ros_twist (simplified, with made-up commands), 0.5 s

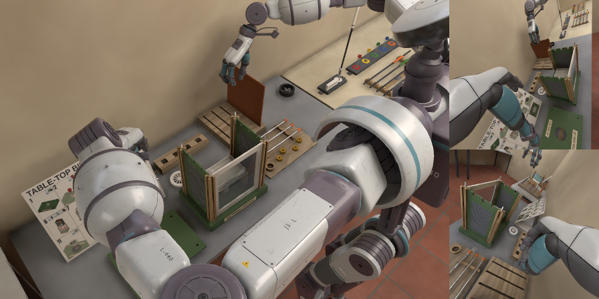R 680 -51 294, -1 1 -100, 0 100 1, 21, tips 22 37 153, 30 78 155, 6 79 154. L 458 519 426, 0 0 -100, -71 71 0, 119, tips 22 14 152, 30 -130 154, 6 -130 154. Base. Camera -192 769 1241, 50 -43 -75, -66 -75 0

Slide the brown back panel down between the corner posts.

right_twist: {linear: {x: 0.092, y: -0.163, z: -0.015}, angular: {x: -0.01, y: 0.00, z: 0.00}}
right_gripper: {position: 0.021}
right_thumb: {thumb_x: 0.000, thumb_y: 0.000, thumb_z: 0.000}
right_index: {index_x: 0.000, index_y: 0.000, index_z: 0.000}
right_middle: {middle_x: 0.000, middle_y: 0.000, middle_z: 0.000}
left_twist: {linear: {x: 0.000, y: 0.000, z: 0.000}, angular: {x: 0.00, y: 0.00, z: 0.00}}
left_gripper: {position: 0.119}
left_thumb: {thumb_x: 0.000, thumb_y: 0.000, thumb_z: 0.000}
left_index: {index_x: 0.000, index_y: 0.000, index_z: 0.000}
left_middle: {middle_x: 0.000, middle_y: 0.000, middle_z: 0.000}
cmd_vel: {linear: {x: 0.000, y: 0.000}, angular: {z: 0.000}}
